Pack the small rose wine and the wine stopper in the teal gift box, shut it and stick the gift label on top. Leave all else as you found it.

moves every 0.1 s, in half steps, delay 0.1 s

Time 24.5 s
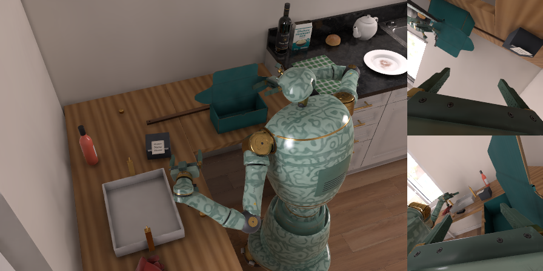C546 R568819634411507454459533585110e689812657 L479817530503507600403525501110e542842458

hold
R502494499 L502494499
R501484497e500498494 L501484497e499492498
R501470497e501492489 L501472497e497480497
R501456497503500501500e500482485 L501460497e496470495
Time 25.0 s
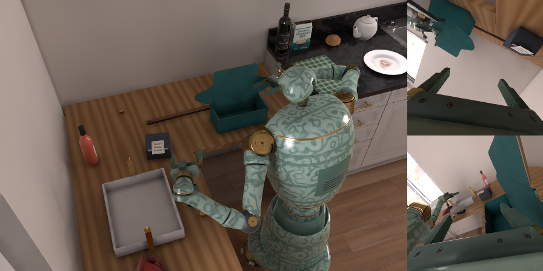C546 R568815633411507454459533585110e689811656 L480814530503507600403525501110e541840458

R501448497e500474485 L501450497e494464494
R501444497e500468485 L501444497503500501500e493460492
R501448497e500468485 L502448499e495460491
R502452499e498468488 L500452500500500500500e494460494
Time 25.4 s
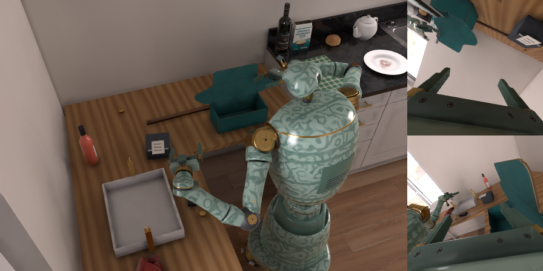C546 R568804633411507454459532585110e689805653 L480803529503506600403525502110e540832456

R500458500e498468488 L500458500e496462493
R500458500e498470488 L500460500e496464495
R500460500e498470488 L500458500e496462495
R500456500e498468488 L500454500e496460493
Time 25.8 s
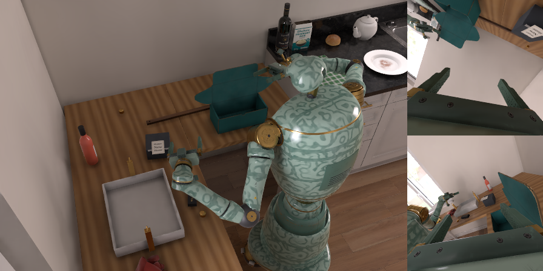C546 R568795633411507454459532585110e688798650 L480794529503506600403525502110e539824455

R500456500e496468489 L500456500e496460493
R500458500e496470489 L500460500e496462495
R500462500e498472488 L500462500e498462494
R501460502498500501500e496472489 L500460500e496462495
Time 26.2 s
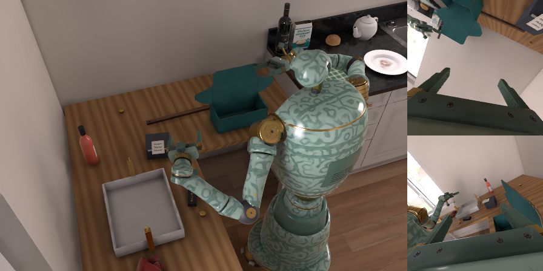C546 R568786633411507455459532585110e688792648 L480785529503506600403525502110e538816454

R500464500e496476489 L500462500e497464497
R499470503e496480487 L499468503e499464496
R499484503e496492487 L499482503497500499500e501474497
Re498504492 L500494500
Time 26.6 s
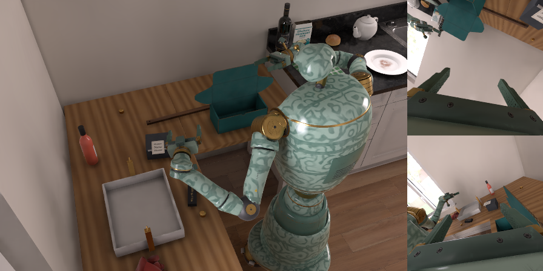C546 R568781633411507454459533585110e687788645 L479779530503507600403525502110e538809453

hold
hold
hold
hold
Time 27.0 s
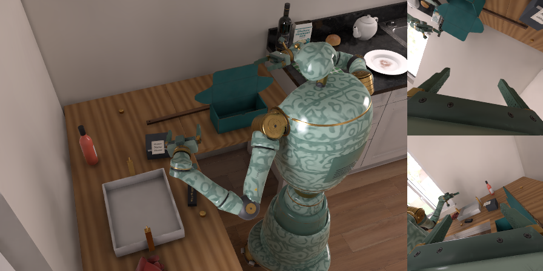C546 R568781634411507454459533585110e686789645 L479779530503507600403526501110e538809453

R512500511500508500480 L506500511497504497460
R523502526501516502500 L510502526491508492460
R539504542503524503500 L518504545485514486460
R551504555503532503500 L523506558479518481483
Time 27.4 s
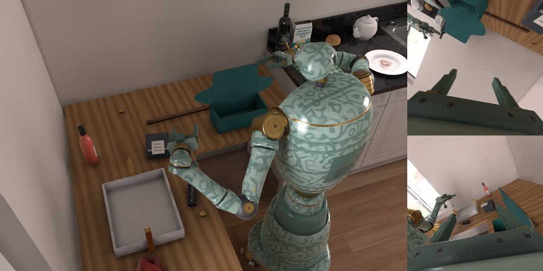C546 R572781638407506464467532589090e693788643 L481780535510512599405531505070e534806453

R560508571504542505500 L529510577473522475500
R569510585506550504500 L537512591469526470500
R574514594506556504500 L544518604468528466500
R578516599505560503500 L548524611471528463500
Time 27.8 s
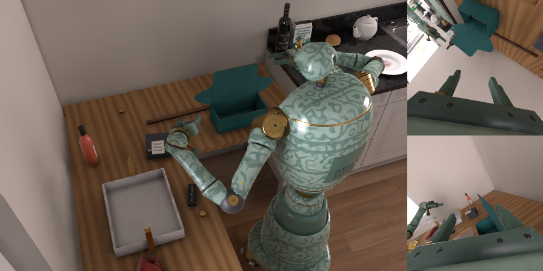C546 R586784655400504498499528596090e710785634 L489783553531528591415552513064e518796456

R580516600506562500500 L552530611475524462500
R587514600506562498500 L554536611479518461500e422448550
R596512602505560496500 L559542605485508461500e436450548
R600514602504560492500 L561546598490500461500
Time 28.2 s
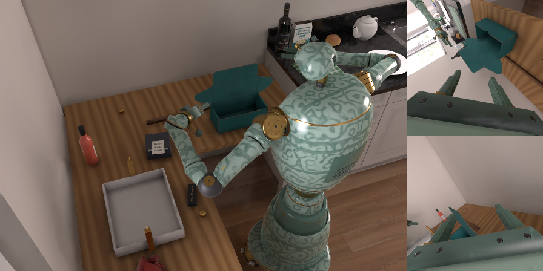C546 R604787676409505540540524588090e721774627 L501790576552530580435575514064e501785466

R604512601501560489500 L564552589494490462500
R606512601498560486500 L567556577497480463500
R608510600496558482500 L569562564497472463500
R609510597494558481500 L570566555495468464500
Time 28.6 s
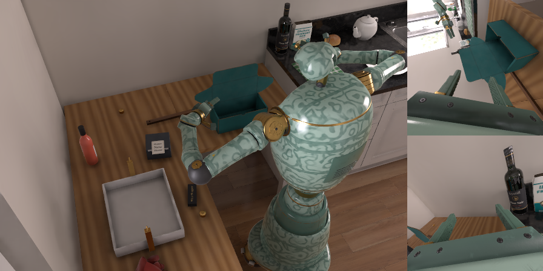C546 R626789697434512574575518564090e725768623 L515802592550519585458590505064e494782474

R606510596492558482500 L570568547493466466500
R603510593489558480500 L572568540490468470500
R594510585488554481500 L570562530488472475500
R587510575488550483500 L567558525484476478500
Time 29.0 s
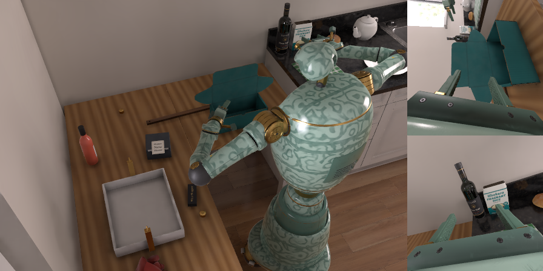C546 R648791716471525593596509527090e724769625 L530816601534516593480597491064e494791481

R570510562489540485500 L561554520477480482500
R556508549489532487500 L560552517472484484500
R539504536491524490500 L561552514465488488500
R526502521494516496500 L565550513460492492500
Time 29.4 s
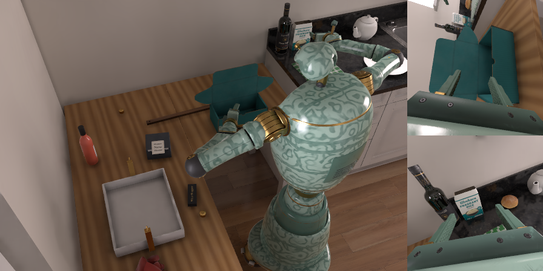C546 R662793727498534594600500502090e719771630 L544828606525533591494594467064e490794495

R512500511 L567546512454494494500
R503500503499502498500 L568544510451496497500
L571540507445496499500
L572538502444496501500
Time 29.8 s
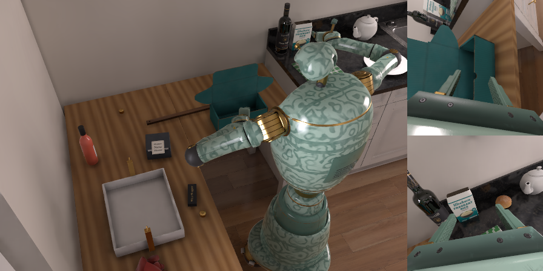C546 R663794728500535594600499500090e718772631 L556836607523559578497580440064e490800516

L577534498440496504500
L578532496439496507500
L580528495439494511500
L580524493439492513500
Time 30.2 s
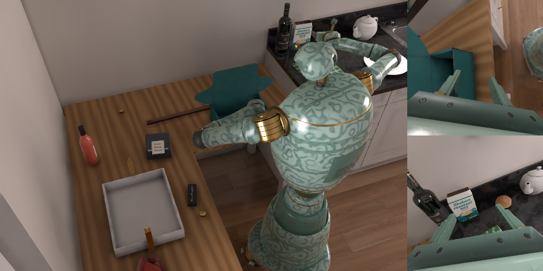C546 R663794728500535594600499500090e718772631 L573843607517587547497548412064e500803546

L575518491446492515500
L570514490450490514500
L560510491458492513500
L550506492464492512500
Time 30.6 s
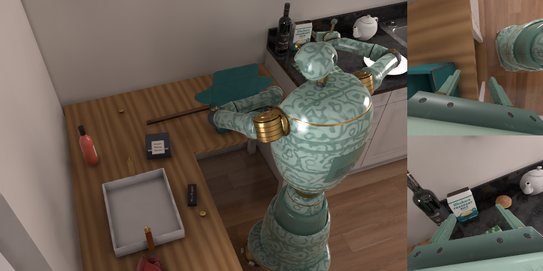C546 R663794728500535594600499500090e718772631 L587847605505599514499514401064e517797570

L536502493475494508500
L523500495485496505500
L511500496492498502500
hold
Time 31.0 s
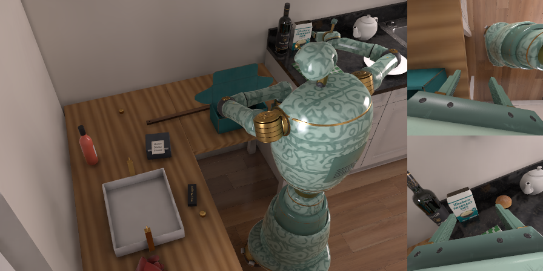C546 R663794728500535594600499500090e718772631 L592847604499600501502501400064e525793577

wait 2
L499498498 B500500501
B502500506
B503500513
B505501520
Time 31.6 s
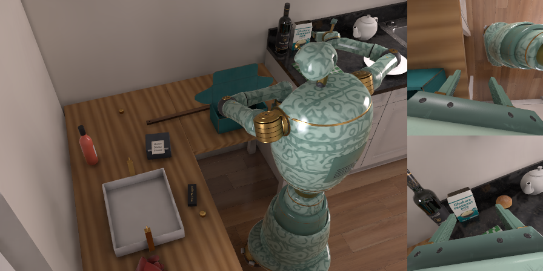C546 R660793729499534594600500501090e716772633 L592847604500600501503501400064e524793576

B507501527
B509501534
B510501540
L500500500 B512502546
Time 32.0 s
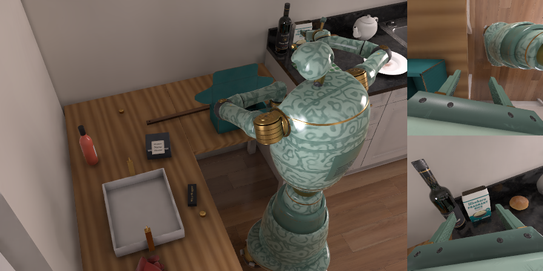C546 R641794734491535593600499509090e704772644 L583847604500600501511501401064e518793569

R500498500 B514502552
B515502558
B516502563
B517502567
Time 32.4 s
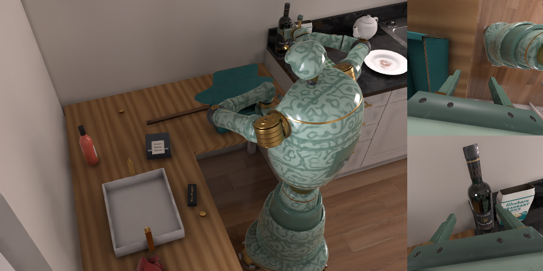C546 R605794740477535591597499525090e680772661 L568847602500600501527501404064e509793557

B519503572
B520503576
B521503579
B521503582
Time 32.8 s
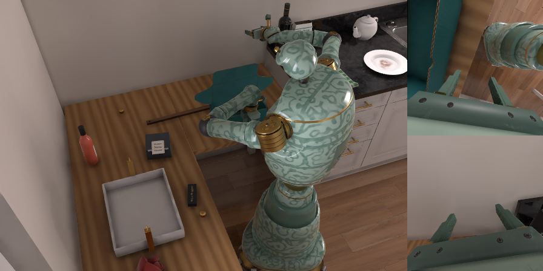C546 R556794738458535584589499545090e645772677 L549847596500600500547501412064e500793539

B521504584
B522504586
B523504588
B523504589
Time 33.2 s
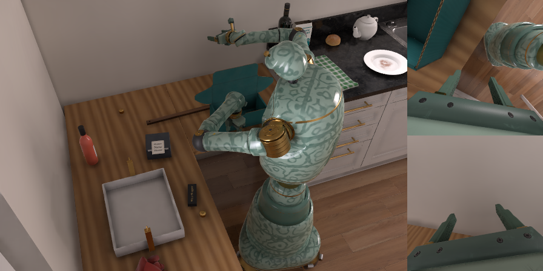C546 R501793723439535571576499565090e601772686 L529847583499600500567501426064e496793516

B523504589
B522503587
B522503587
B522504584
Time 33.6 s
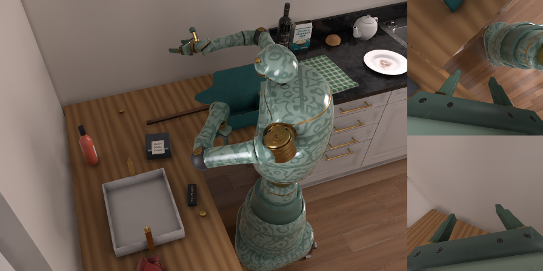C546 R444794689421535551554499584090e556772683 L511847563499600500585501448064e498793492

B522504583
B521503579
B519503576
B519503573
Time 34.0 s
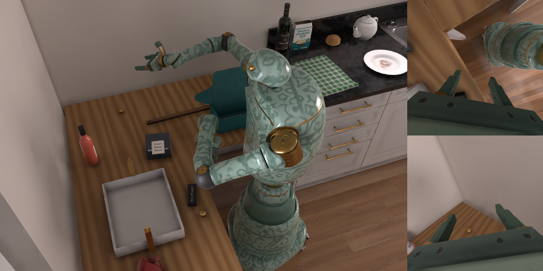C546 R410794655412535534536499593090e516772671 L501847546499600500594501466064e504793471

B518503570
B517502564
B515502558
B514502553
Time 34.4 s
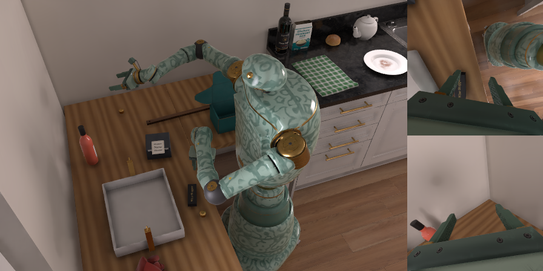C546 R384794617407535516516499599090e487772654 L495847528499600500599501486064e513793455

B512502548
B511501542
B509501535
B507501528
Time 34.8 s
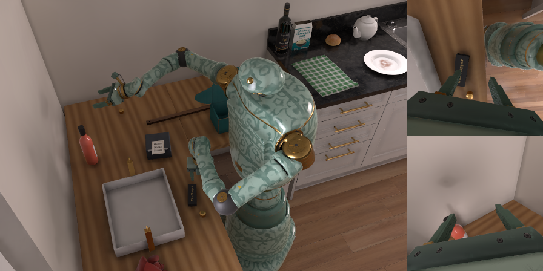C546 R372794589406535503503499600090e470772640 L494847515499600500600501499064e520793446

B505501521
B504500514
B502500507
hold
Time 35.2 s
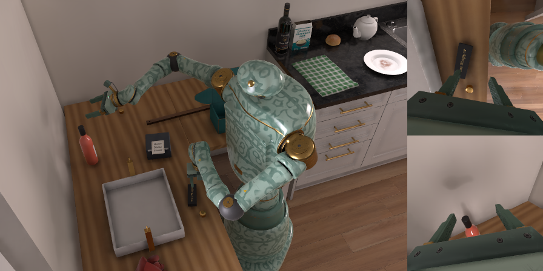C546 R368793576406535498497499600090e464772634 L494847509499600500600501505064e523793443

hold
hold
hold
R500502500 L496500501
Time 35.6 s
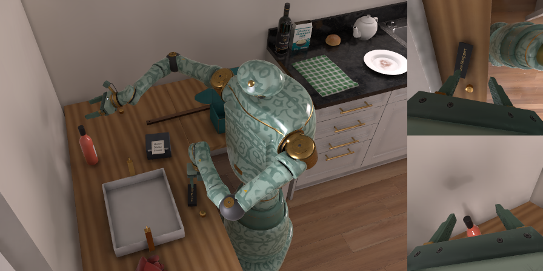C546 R368794576406535498497499600090e464772634 L494847510499600500600501505064e523793443

R505516496 L482500508
R507534489 L465500515
R511556482 L457500516
R514576479 L461500515502502499500
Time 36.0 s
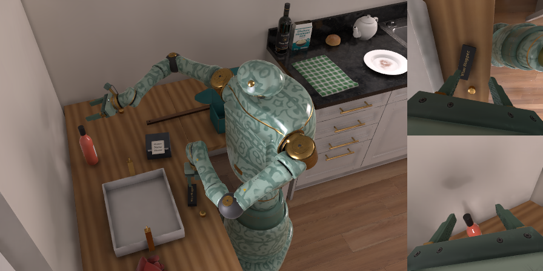C546 R369800574406535498497499600090e463774633 L488847512500600500600500505064e521793448

R519592473 L476500510
R524606469
R523610467498502501500
R524608469
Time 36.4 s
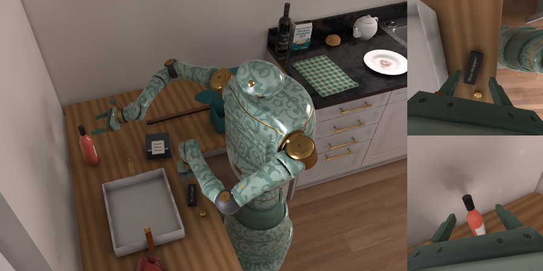C546 R373819569406535498497500600090e461783628 L484847513500600500600500504064e520793450

R521596472
R517580476
R513560483
R509540489
